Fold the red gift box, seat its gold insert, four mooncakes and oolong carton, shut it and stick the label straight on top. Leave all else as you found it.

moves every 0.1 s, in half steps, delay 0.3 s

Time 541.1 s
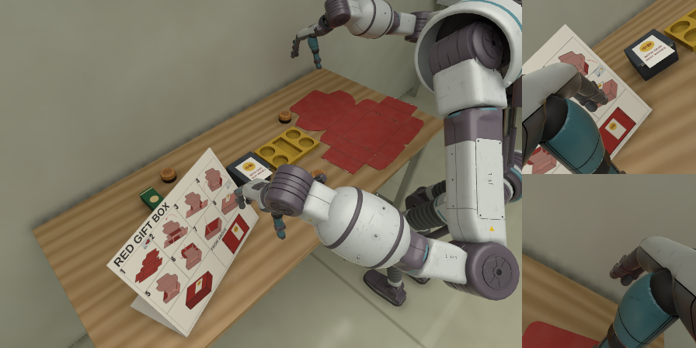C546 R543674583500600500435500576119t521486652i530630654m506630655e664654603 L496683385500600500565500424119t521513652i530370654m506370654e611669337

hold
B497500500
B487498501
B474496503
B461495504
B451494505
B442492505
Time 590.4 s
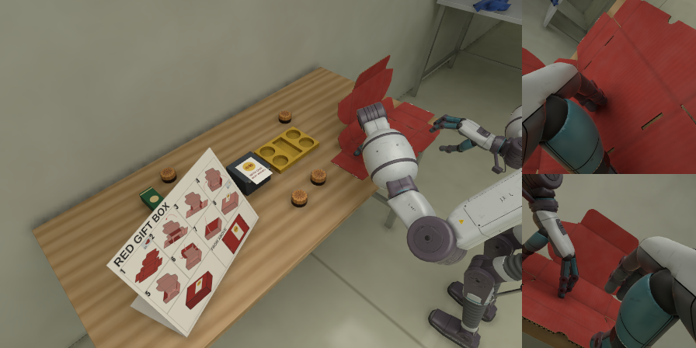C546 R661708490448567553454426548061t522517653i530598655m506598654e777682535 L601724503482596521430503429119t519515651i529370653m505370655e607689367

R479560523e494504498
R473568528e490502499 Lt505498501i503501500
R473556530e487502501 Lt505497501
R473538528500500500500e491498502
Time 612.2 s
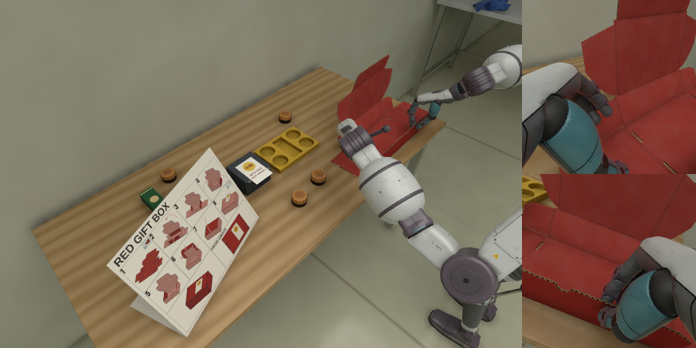C546 R649712516480596483430498572000t524551650i531568653m507569652e784653556 L582705484545582536546514412066t522485653i530398655m506399655e623696347

L482496482500474477500t500496500i500505500m500504500
L482498484498474477500t500496500m500503500
L486500490498482485500t500495500i500504500
L492502498500492494500t500501500i500501500
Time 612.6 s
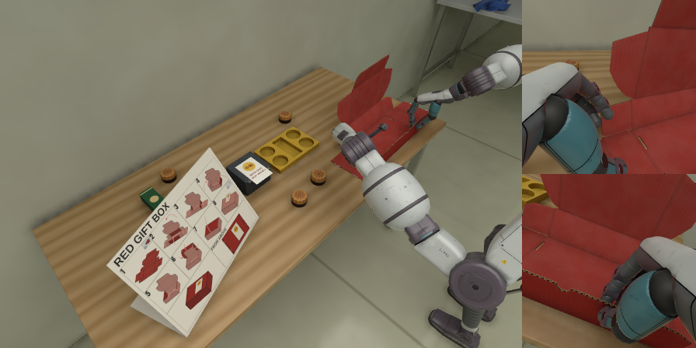C546 R649712516480596483430498572000t524551650i531568653m507569652e784653556 L579704481549575544561507421057t521481653i530403655m506404655e627697344

Lt500499500
hold
Lt500499500
hold
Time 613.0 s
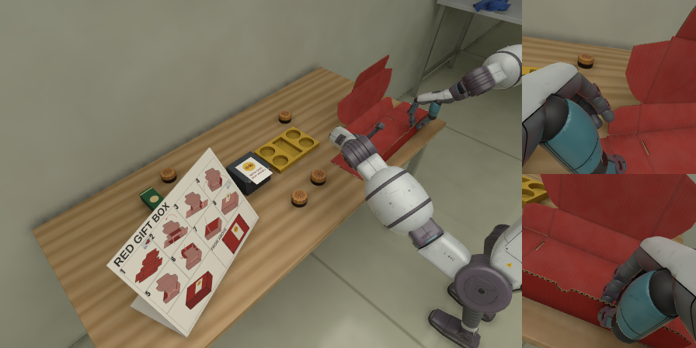C546 R649712516480596483430498572000t524551650i531568653m507569652e784653556 L577703479551571550570500428051t521478653i529407655m506406655e630699343

L497504503
L496506505
hold
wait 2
L469522520503500497500t500502500i500498500m500498500
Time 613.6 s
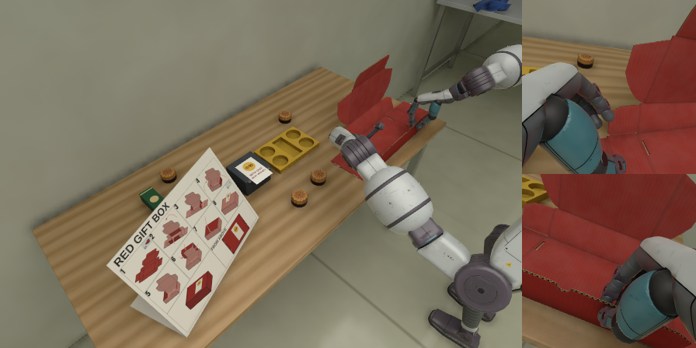C546 R649712516480596483430498572000t524551650i531568653m507569652e784653556 L577703480551571549570501428051t521478653i529406655m506406655e630699343

L444544538506500493500
L440558550507500491500t500503500i500497500m500497500
L452558551506500493500
L477552552504498495500
L497544549503498497500
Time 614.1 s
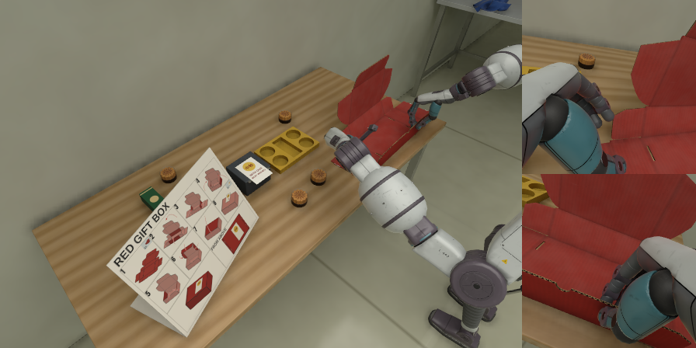C546 R649712516480596483430498572000t524551650i531568653m507569652e784653556 L572707483552569551569501428054t521479653i530405655m506405655e628699348

L517534544e519518536
L528524541
L535514539
L532508534
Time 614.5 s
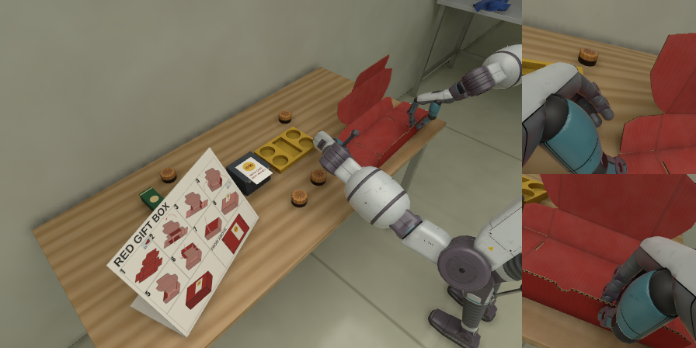C546 R649712516480596483430498572000t524551650i531568653m507569652e784653556 L567716493555564553569500428057t521481653i530403655m506403655e627701359

L521504521
hold
hold
hold
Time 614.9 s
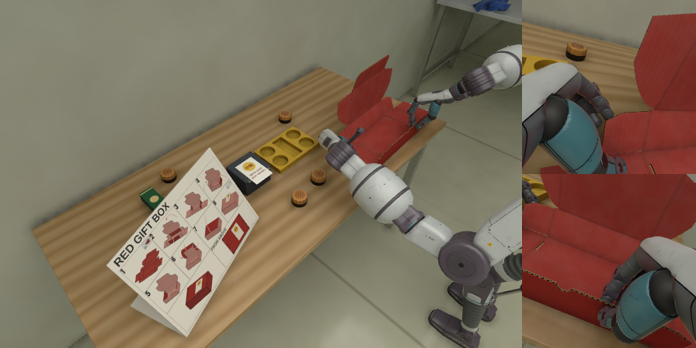C546 R649712516480596483430498572000t524551650i531568653m507569652e784653556 L574719501555564553569500428057t521481653i530403655m506403655e631704364

L497504503
L500504500
L518504482
L539502463
L556502458
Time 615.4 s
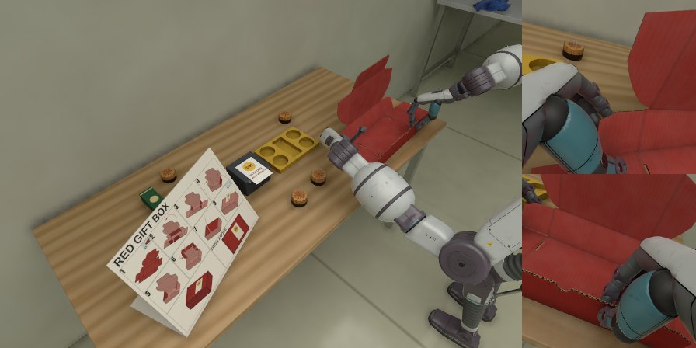C546 R649712516480596483430498572000t524551650i531568653m507569652e784653556 L575719501555564553570500428057t521481653i530403655m506403655e631704364

L562502464
L566504479
L569504497
L569502520
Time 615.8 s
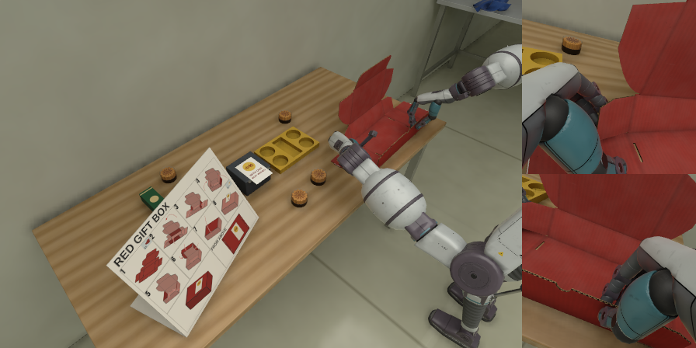C546 R649712516480596483430498572000t524551650i531568653m507569652e784653556 L585719493554565554570501429058t521481653i529402655m506403655e639706354

L563504534i501502500e536516519
L552504544
L536504541
L512504518
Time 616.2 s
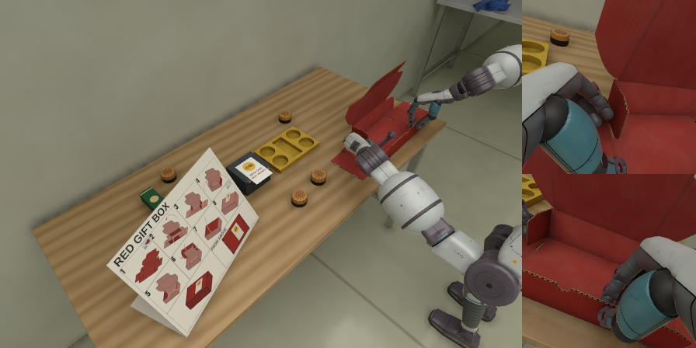C546 R649712516480596483430498572000t524551650i531568653m507569652e784653556 L599719495554564554570501429058t521481653i530402655m506403655e647709352

L487504488
L460504451i500500499
L441504429
L430504416
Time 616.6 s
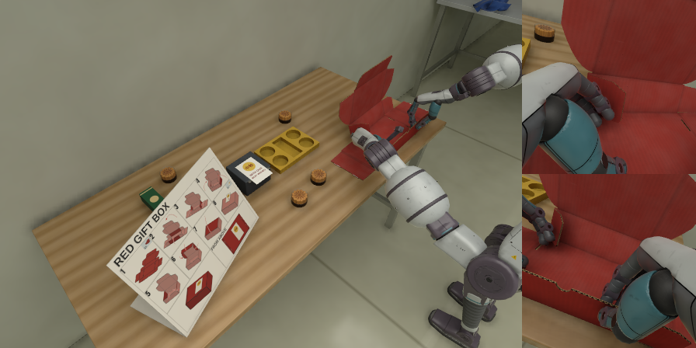C546 R649712516480596483430498572000t524551650i531568653m507569652e784653556 L603719499555564553570500428057t521481653i530404655m506403655e649710354

L433504415i499499501e479476440
L454504414e496478439
L484502417e515480433
L522502421e536482425
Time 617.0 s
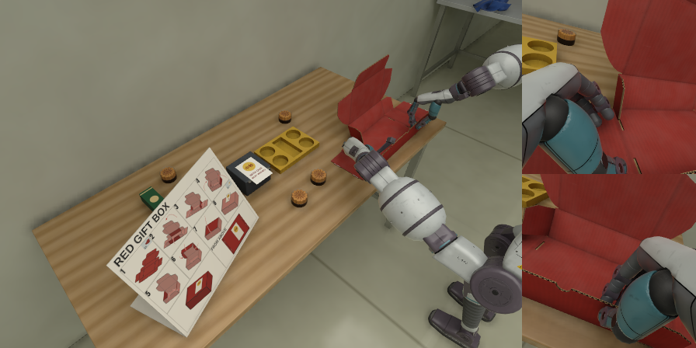C546 R649712516480596483430498572000t524551650i531568653m507569652e784653556 L592719485555564554570501428057t521481653i530404654m506403655e645706345

L547504428e550486427
L539504457e538490453
L516502486
L499502504
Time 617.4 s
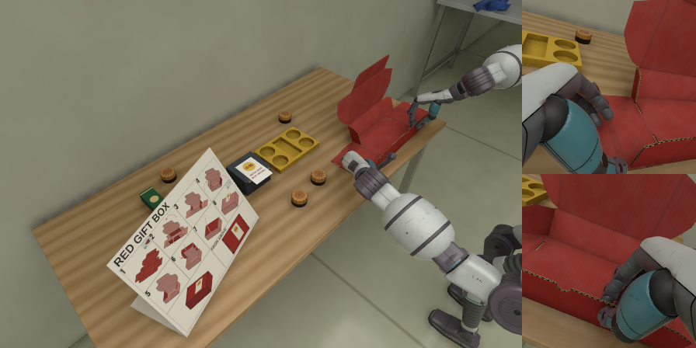C546 R649712516480596483430498572000t524551650i531568653m507569652e784653556 L593720465554564554570501429058t521481653i529403655m506403655e650701328

hold
hold
hold
L517502521500496500500
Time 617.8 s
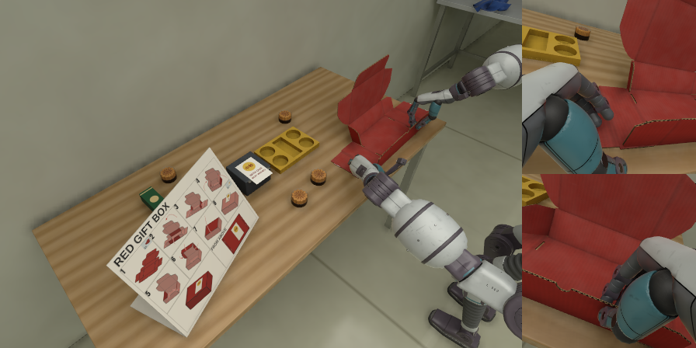C546 R649712516480596483430498572000t524551650i531568653m507569652e784653556 L595719463555564554570501428058t521481653i529403655m506403655e653701325

L532502540500490500500
L533502551498488499500
L517502550500486500500
L493502548500484500500
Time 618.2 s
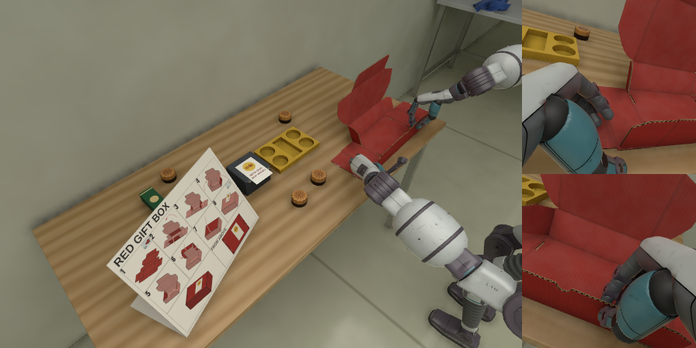C546 R649712516480596483430498572000t524551650i531568653m507569652e784653556 L597719466554564555571501429058t521481653i529403655m506403655e653701326

L475506545500484500500
L467504549500488500500
L472504556500492500500
L485502562500500500500e485516562
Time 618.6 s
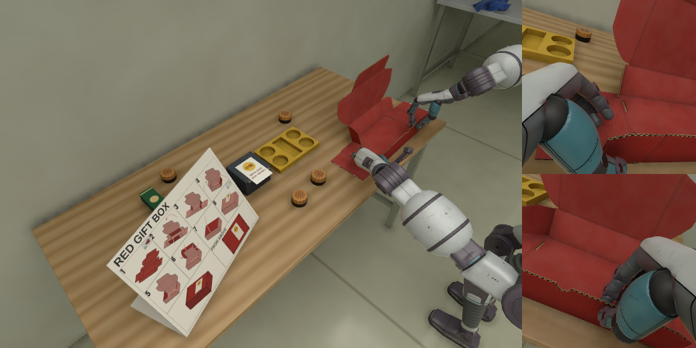C546 R649712516480596483430498572000t524551650i531568653m507569652e784653556 L599719476548564560578500437058t521481653i529403655m506403655e659706333

L498502566498506499500
L516502563498510499500t501498500
L527504558500514500500i500502500m500502500
L536504548500514500500t501495500i500504500
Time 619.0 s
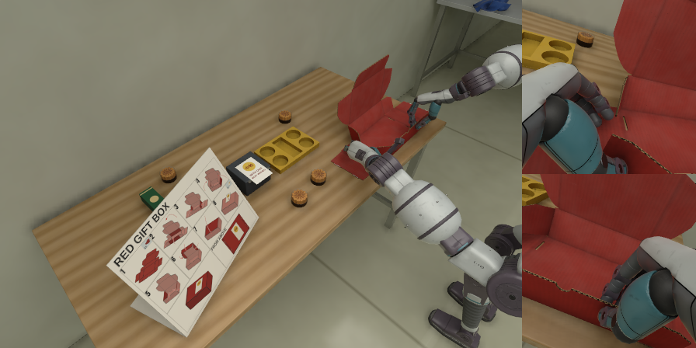C546 R649712516480596483430498572000t524551650i531568653m507569652e784653556 L595719487547564561579500439059t521482653i529403655m506403655e657710345

L543502539500514500500t502483498i500511498m500506499
L546502528500512500500t503469494i500520496m500511498
L539502517500508500500t504465490i500523494m500514496
L513502499500504500500t502480494i500513497m500510498
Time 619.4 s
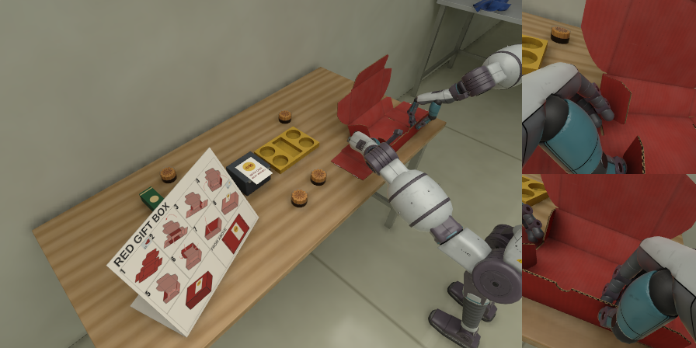C546 R649712516480596483430498572000t524551650i531568653m507569652e784653556 L603719498553564555572500431048t521475653i529408654m506406654e652711354

L483502481t500497500i500502500m500503500
L449498461t499510504i500494502m500497501
L430494447t498517506i500491503m500497502
L421486440t498524506i501485504m500493503e461478462
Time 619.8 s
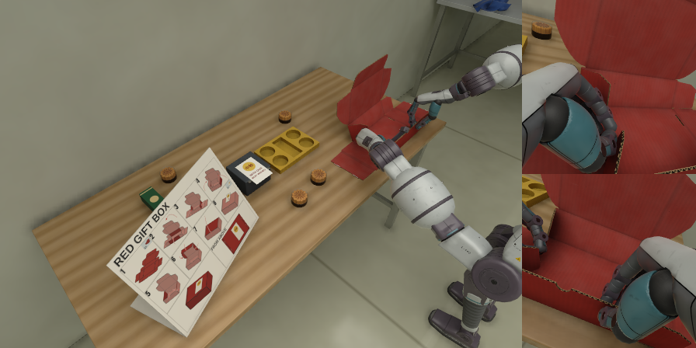C546 R649712516480596483430498572000t524551650i531568653m507569652e784653556 L608719499555565553570500428001t524445645i529428650m506419651e653711354

L424484439t499515504i501492503m500499502e464478465
L433482444496498501500t499511502i500492502m500497501
L444482449489494501500t500502500i500499500m500501500
L463484461481490501500t500504500i500497500m500497500
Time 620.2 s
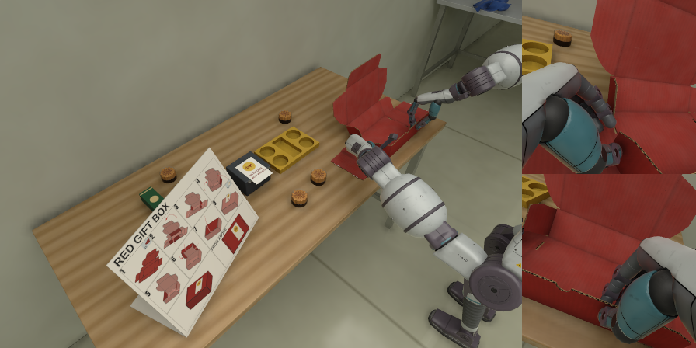C546 R649712516480596483430498572000t524551650i531568653m507569652e784653556 L594717487555564554570500428031t522466652i530415654m506413654e646707347

L480488469475486501500t501500500i500501500m500501500
L490488476468484501500t500503500i500498500m500497500
L494488477466482503500t500501500i500499500m500499500
L495488480466482503500t500505500i500496500m500495500
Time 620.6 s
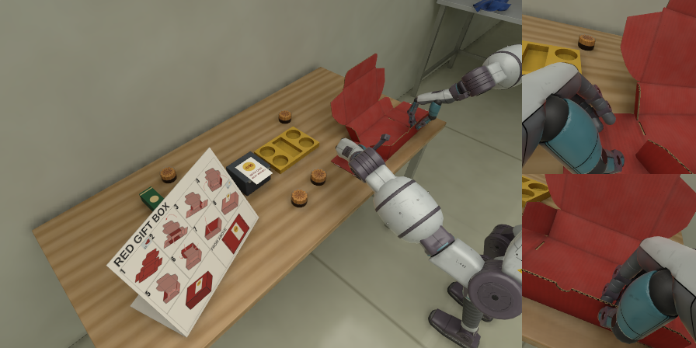C546 R649712516480596483430498572000t524551650i531568653m507569652e784653556 L584713477552569550573495432040t521472653i530411655m506412655e640703341

L497490481466482503500t500501500i500499500m500499500
L495490480464482502500t500504500i500497500m500497500
L495490482466482503500t500506500i500494500m500494500
L496494491477490502500t500509500i500491500m500491500
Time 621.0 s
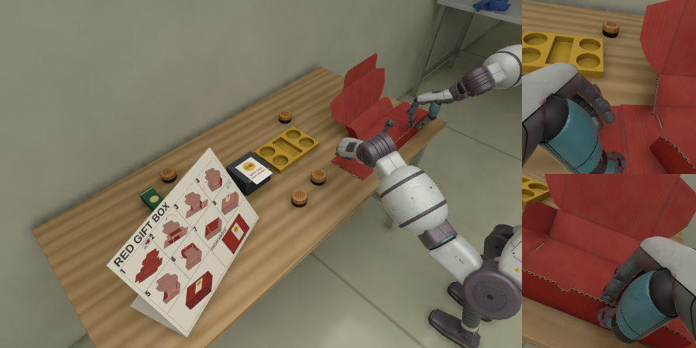C546 R649712516480596483430498572000t524551650i531568653m507569652e784653556 L583711471544580540582482445045t521475653i530409655m506409655e635700340

Lt500508500i500493500m500492500
L498502501
L498502501500500500500t500502500
hold
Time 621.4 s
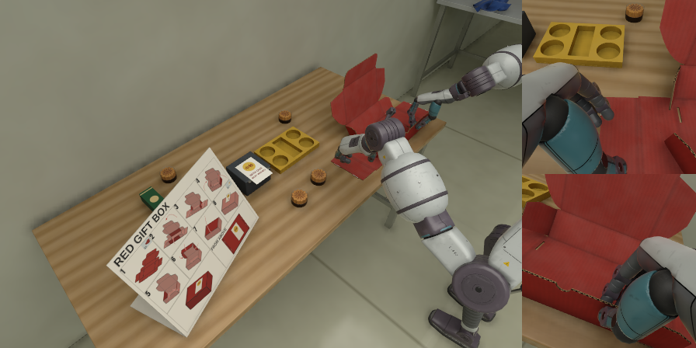C546 R649712516480596483430498572000t524551650i531568653m507569652e784653556 L582709467539587528587474458060t521482653i530402655m506402655e629698342

hold
Le478480483
Le454458464
L497502503e442444457
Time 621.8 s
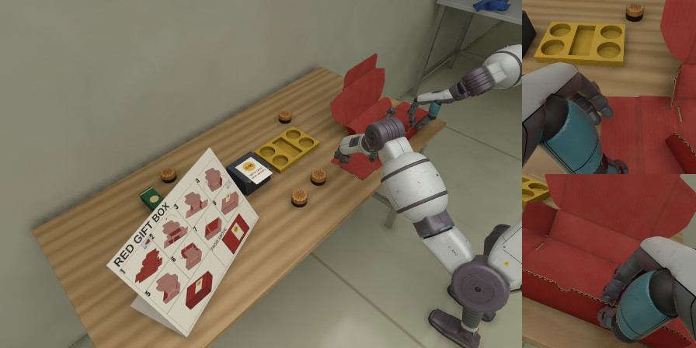C546 R649712516480596483430498572000t524551650i531568653m507569652e784653556 L582709467539588528587474458065t521485653i530400655m506399655e628697342

Le443442459
Le444438461
Le447438466
Le449436469
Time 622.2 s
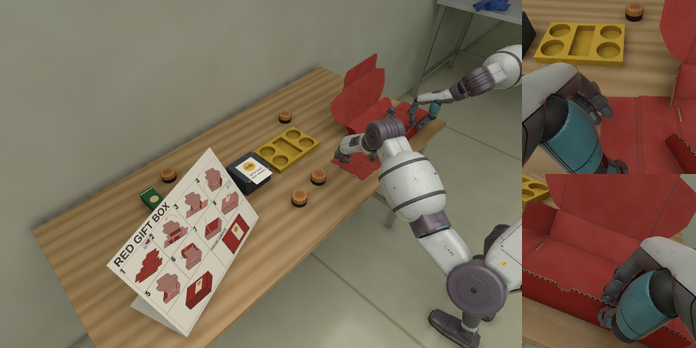C546 R649712516480596483430498572000t524551650i531568653m507569652e784653556 L583709468539588528587475458065t521485653i530400655m506399655e621691337

Le449436473
Le450436478
L497502503e455436481
Le456436486
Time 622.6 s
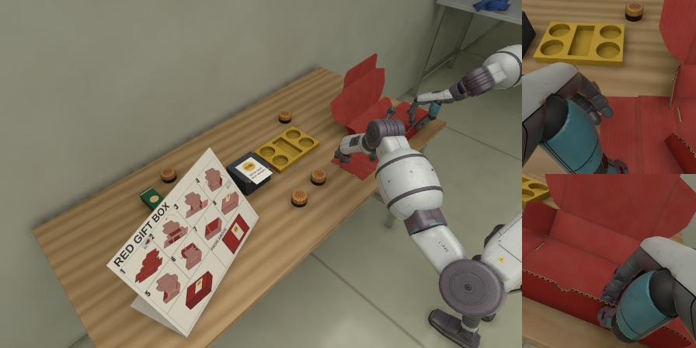C546 R649712516480596483430498572000t524551650i531568653m507569652e784653556 L583709467539588528587475458065t521485653i530400655m506399655e607675329

Le460438489
Le463442490
Le465442492
Le466444495
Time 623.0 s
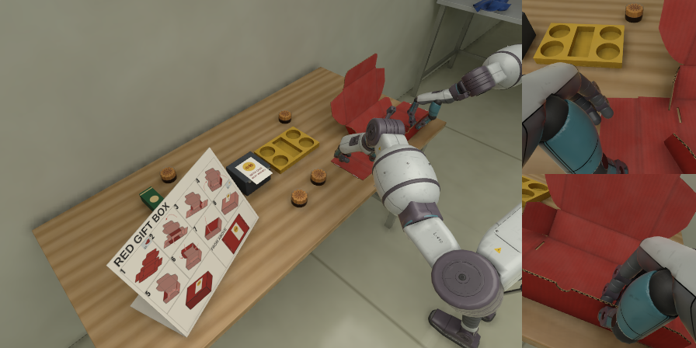C546 R649712516480596483430498572000t524551650i531568653m507569652e784653556 L583709468539588528587474458066t521485653i530400655m506399655e598662326

Le469448498
Le473450501
Le475452501
L498502501e477454502
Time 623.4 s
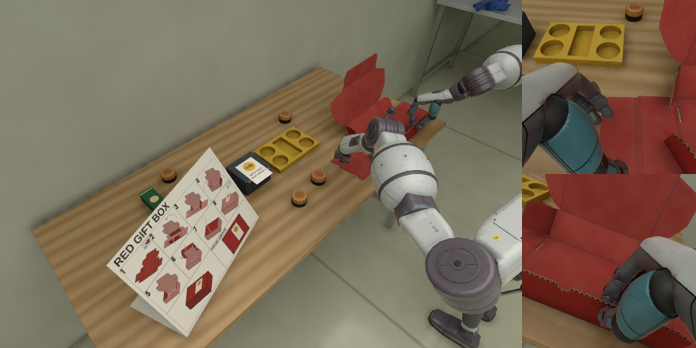C546 R649712516480596483430498572000t524551650i531568653m507569652e784653556 L582709467539588528587474458066t521485653i530400655m506399655e591651325

Le478458504
Le480460505
Le482462505
Le482462505
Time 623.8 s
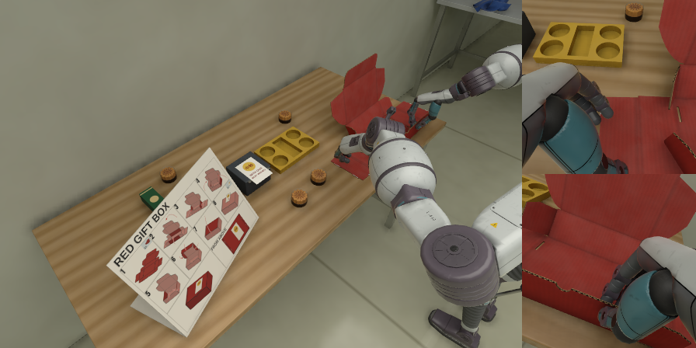C546 R649712516480596483430498572000t524551650i531568653m507569652e784653556 L582709467539588528587474458066t521485653i530400655m506399655e587644325

Le483464508
Le485468508
Le485468508
Le485468508
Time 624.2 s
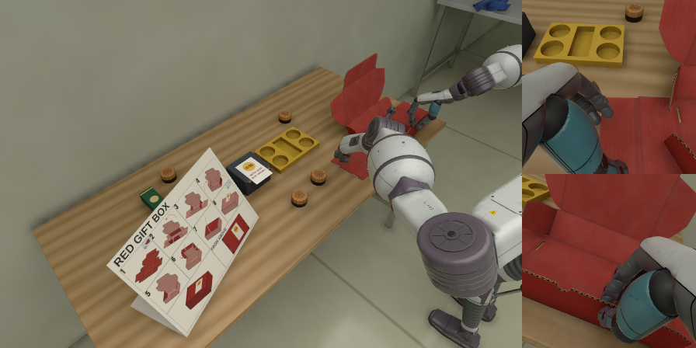C546 R649712516480596483430498572000t524551650i531568653m507569652e784653556 L582709467539588528587474458066t521485653i530400655m506399655e583635327

L499502504e487470509
Le489472511
Le489472511
Le489472511
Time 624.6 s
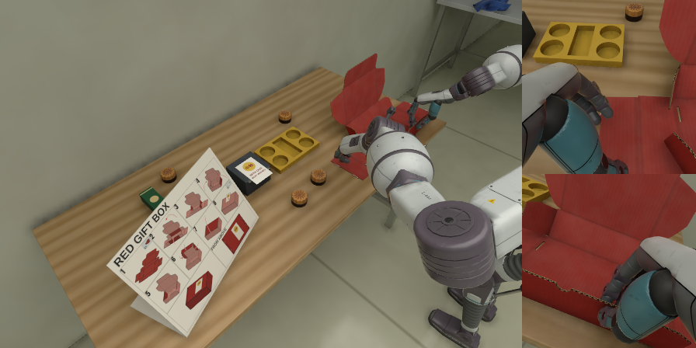C546 R649712516480596483430498572000t524551650i531568653m507569652e784653556 L582709467539588528587474458066t521485653i530400655m506399655e580627329

Le489470509
Le489472509
Le489472509
Le490472512
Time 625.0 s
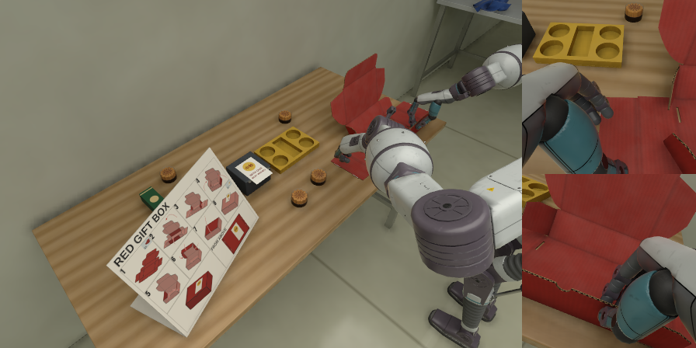C546 R649712516480596483430498572000t524551650i531568653m507569652e784653556 L583709467539588528587474458066t521485653i530400655m506399655e577621330

Le490472512
Le490472514
Le490472514
Le490468512
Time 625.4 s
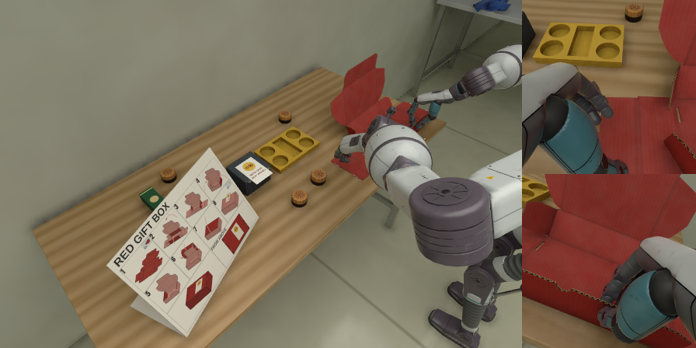C546 R649712516480596483430498572000t524551650i531568653m507569652e784653556 L582709468539588528587475458066t521485653i530400655m506399655e575615333

Le491472516
Le491472516
Le492474514
hold
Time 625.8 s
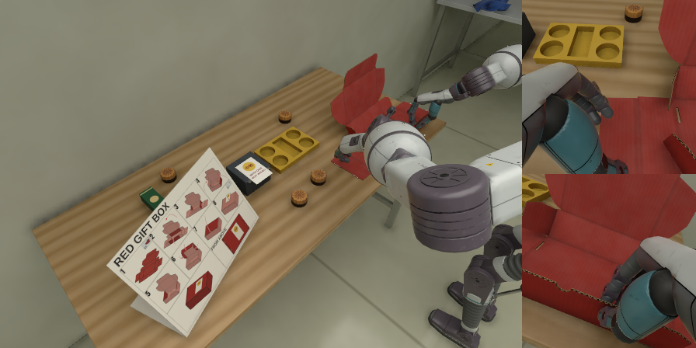C546 R649712516480596483430498572000t524551650i531568653m507569652e784653556 L582709467539588528587474458066t521485653i530400655m506399655e574611335

hold
hold
R499526496 L501502498495488495500t500501500i500499500
R499520496 L504504493491476489500i500498500m500499500
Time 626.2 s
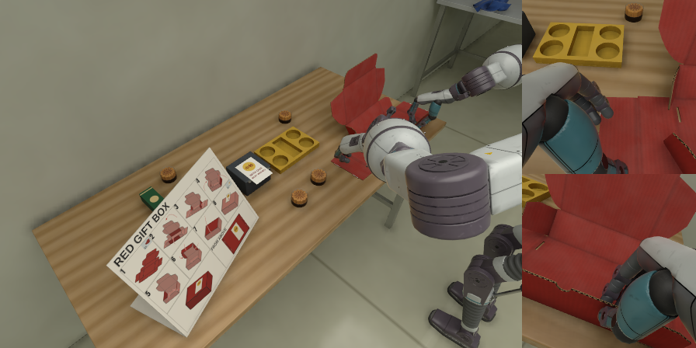C546 R649712516480596483430498572000t524551650i531568653m507569652e784653556 L582709467539588528587474458066t521485653i530400655m506399655e572606337

R499516496e494498500 L507504491487468486500
R499510496e493496502 L507502490487468488500t500501500
R499504496 L505502489487468488500t500502500i500498500m500498500
R499500496 L506504487485468485500
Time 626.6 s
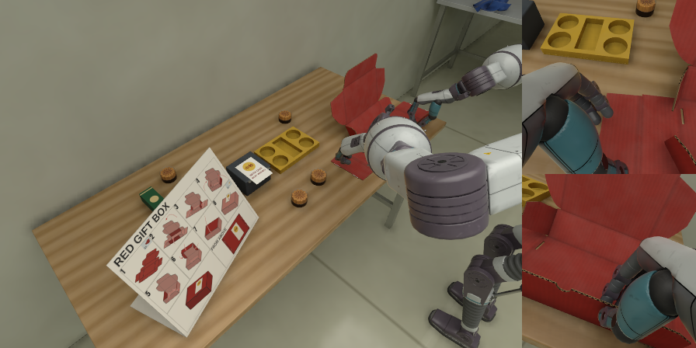C546 R649712516480597483430499572000t524551650i531568653m507569652e784653556 L583709466540587529590469469067t521486653i530398655m506398655e572607337

R499494498 L507502490487468486500e493492519
R499490498 L509502490487468486500t500501500i500499500m500499500
R501488498 L510502488487470488500t500502500i500499500m500499500
R501488498 L508504488485470487500i500499500m500499500
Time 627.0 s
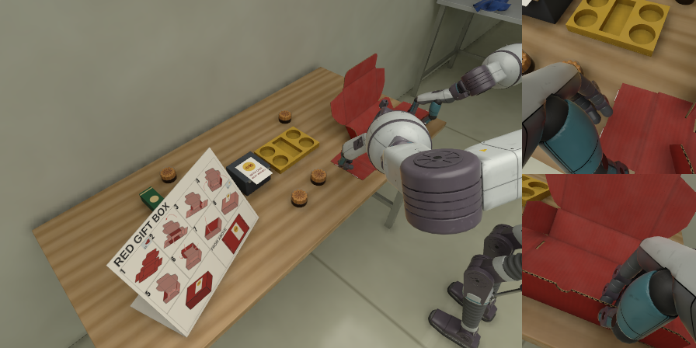C546 R649712515481597483430499572000t524551650i531568653m507569653e783652557 L584709464542585531591458494070t521487653i530397655m506396655e571607340

R500488500 L508508488487472488500i500498500m500498500
R500488500 L507512491489474489500
R500488500 L506520493492480492500
R500488500 L503528497495488495500
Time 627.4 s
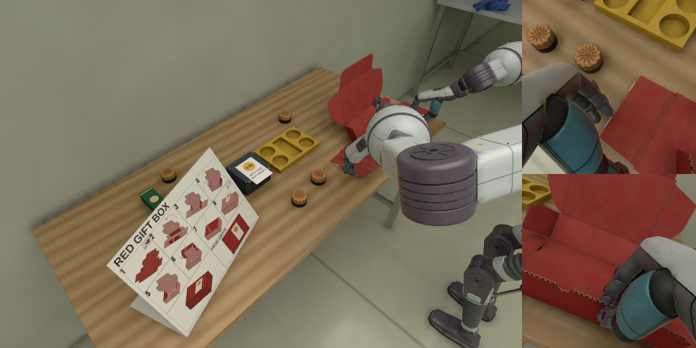C546 R649708515481597483430499572000t524551650i531568653m507569653e783651557 L586710461542585533584450520073t521489653i530395655m506395655e570606344

R501490498 L501540496
R501490498 L501542498e496508513
R501494498 L500528500e496504513
R500498500 Le498500506
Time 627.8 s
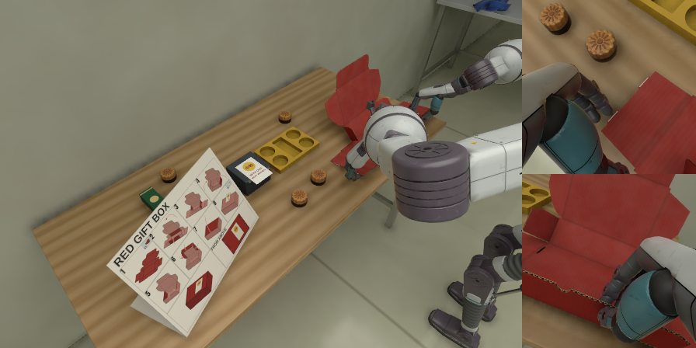C546 R649705515481597483430499572000t524551650i531568653m507569653e782650558 L587715460542584534580448531074t521489653i530394655m506394655e570608346

hold
Lm500499500
hold
hold
